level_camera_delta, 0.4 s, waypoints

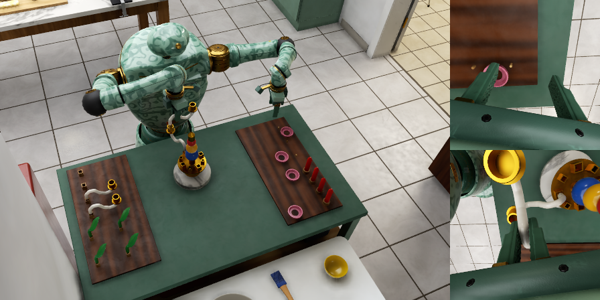R -136 1267 1179, -1 100 0, 56 1 -83, 12. L 274 1386 1359, 0 100 0, -11 0 99, 70. Base. Camera 1509, 3 78 63, 100 -4 0

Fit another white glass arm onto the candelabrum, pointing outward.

R617500471500493498490 L500500500500500500500 B500500500
